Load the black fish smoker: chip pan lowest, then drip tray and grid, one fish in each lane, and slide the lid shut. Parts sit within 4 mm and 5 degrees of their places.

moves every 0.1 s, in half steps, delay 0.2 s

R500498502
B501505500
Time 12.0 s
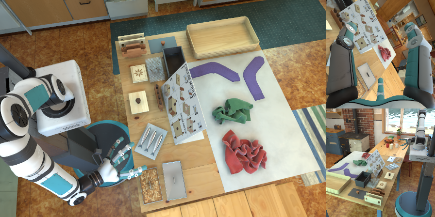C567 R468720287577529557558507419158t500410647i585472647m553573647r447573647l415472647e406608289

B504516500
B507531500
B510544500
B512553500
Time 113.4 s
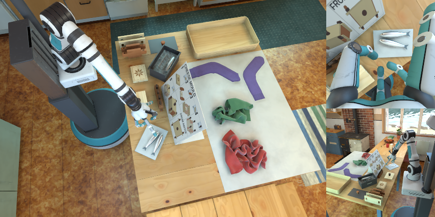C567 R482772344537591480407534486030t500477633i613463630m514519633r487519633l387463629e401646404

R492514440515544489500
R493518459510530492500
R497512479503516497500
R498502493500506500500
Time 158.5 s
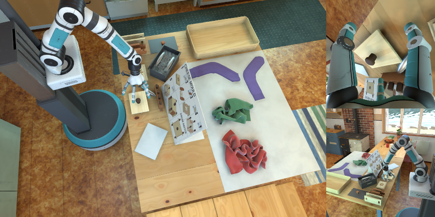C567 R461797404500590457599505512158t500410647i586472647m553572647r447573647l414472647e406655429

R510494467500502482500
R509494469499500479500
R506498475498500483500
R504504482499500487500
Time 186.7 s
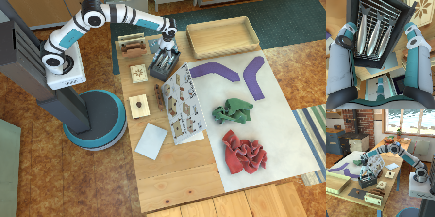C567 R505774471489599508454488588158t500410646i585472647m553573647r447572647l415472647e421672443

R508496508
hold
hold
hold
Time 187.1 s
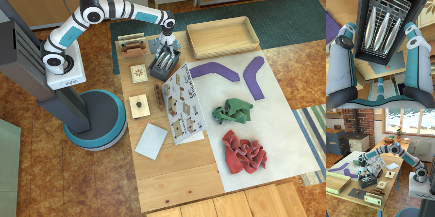C567 R509773475500600500454499589158t500410646i585472647m553573647r447572647l415472647e419671447

hold
R490498516503504495500t500504501i497501500m498497500r502498500l503501500
R479498534506508491500t500507501i493502500m496494500r504495500l506502500
R473496543507510489500t500510500i491503500m494492500r506492500l509503499
R475496545509510488500t500510499i490503499m494492499r506492499l509503499
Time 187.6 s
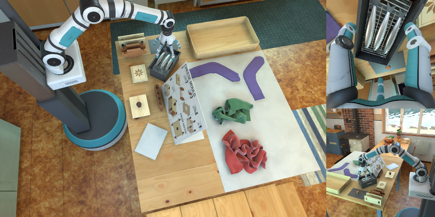C567 R509773476501600501455499589158t500411647i585472647m552572647r448572647l416472647e418670447

R477496546509510488500t500508499i490503499m494492499r506491499l509503499
R475498545509510488500t500506500i490503500m494492500r506492500l509503500
R475498545509510488500t500506500i490503500m494491500r506491500l510503500
R475496545511510488500t500506500i490504500m493491500r507491500l511504500
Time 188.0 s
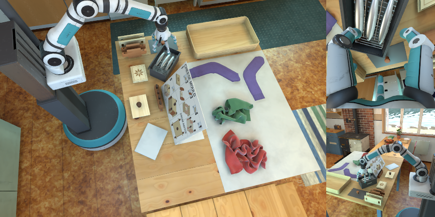C567 R504773486510599507461498592137t500423646i572476647m545562647r455562647l427476647e412664449

R475496543511510490500t500507500i489504500m493491500r507490500l511504500
R475498543509510488500t500507500i489504500m493491500r507491500l511504500
R475498543509512488500t500508500i489503500m493491500r507491500l511503500
R475496545509510488500t500508500i489503500m493490500r507490500l511503500
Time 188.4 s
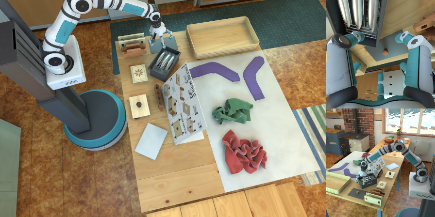C567 R499772497519597513468494595114t500431647i561480647m537551647r463551646l439480647e407660452

R476498541509510490500t500509500i489504500m493490500r507490500l511504500
R479498536508508492500t500509500i489504500m493490500r507490500l511504500
R487498521505504495500t500509500i488504500m493490500r507490500l511504500
R494498507t500510500i488504500m493490500r507490500l512504500
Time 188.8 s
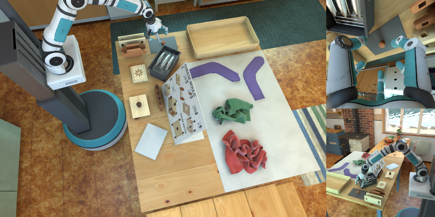C567 R494772507528594516475491596090t500441647i548484647m529541647r471540647l452484647e402657454

Rt500511500i488504500m493490500r507491500l512504500
Rt500511500i495501500m497495500r503496500l505501500
Rt500511500i495501500m497496500r503496500l505501500
Rt500511500l503501500
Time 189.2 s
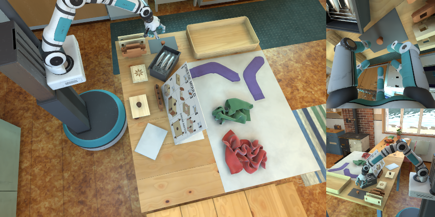C567 R493772510531593518477489597063t500453647i535489647m521529647r479529647l465489647e400657455

Rt500501499i497501499m498497499r502498499l503501499
Rt500501499i496501499m498497499r502497499l504502499
R500498498t500503500i498501500m499498500r501498500l503501500
R508504502497502505500t500504500
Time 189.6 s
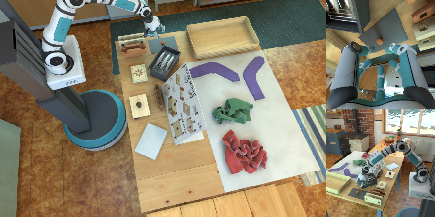C567 R493772510531594518477489597049t500465647i530490647m518525647r482525647l470490647e400657455

R519510507492502515500t500504500
R530518511487500521500t500504500
R536524515485500527500t500502500i499500500
R537532515485500529500t500503499i494502498m496495498r504495498l506502498
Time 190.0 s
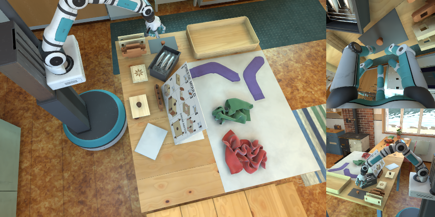C567 R494774511526595515478491597045t500467646i528491647m517524647r483524647l472491647e404660457

R536540515485502527500t500500501i499500500m499500500r501500500l500500499
R526554510489502520500t500501500i497501499m498498499r502498499l503501499
R515562506493500513500t500506498i493502497m496494497r504494497l507502497
R506566499t500501500i502499501m502502501r499502501l498499501
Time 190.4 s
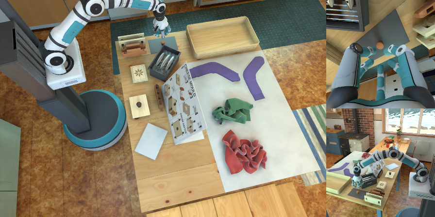C567 R502781514506600504480498598039t500470646i525492646m515521646r484521646l475492646e417678464

R500566498i504499501m502503501
R499562498
R499556498
R499542498
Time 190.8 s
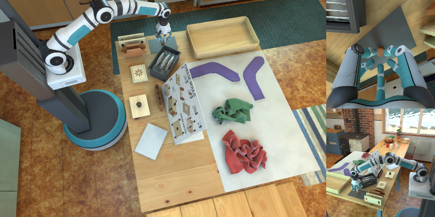C567 R504795515500600500480500598038t500472646i525492646m516521646r485521646l475492646e423691468

R499526498r499500500
R499512498
hold
R499498498500500500500
